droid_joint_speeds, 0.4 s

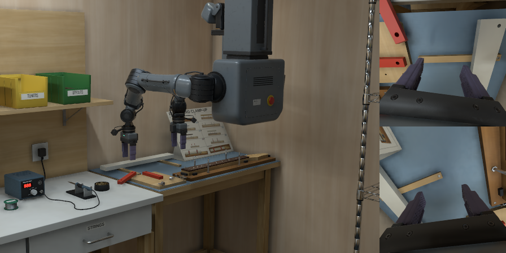R joints 96 17 -115 80 -69 10 74, 542 -110 1018, -1 0 -100, -98 19 1, 74. L joints 95 14 -125 61 -62 20 39, 609 172 991, -1 0 -100, 98 -21 -1, 74. Torso joints 777. Base. Camera -1530 1867 1588, 70 -70 -16, -70 -71 1

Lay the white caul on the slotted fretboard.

[-0.14, -0.32, -0.08, -0.47, 0.07, 0.09, -0.03, 0.21, -0.02, -0.06, -0.04, -0.16, 0.01, 0.08, -0.08, 0.21, 0.000, 0.000, 0.000, 0.000]
